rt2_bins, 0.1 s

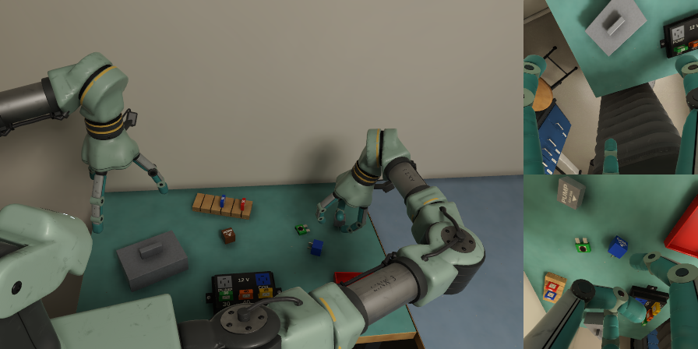R 437 -560 116, 14 21 -97, -87 50 -2, 44, tips 0 27 106, 27 16 147, -28 16 147. L 445 -86 293, 0 0 -100, 0 -100 0, 142, tips 0 82 147, 71 -41 147, -71 -41 147. Camera -220 -122 903, 71 -26 -66, -30 -95 6

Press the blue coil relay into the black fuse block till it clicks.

0 128 130 128 131 114 151 174 128 128 128 128 128 128 128 128 128 128 128 128 128 128 128 0 128 128 128 128 128 128 128 128 128
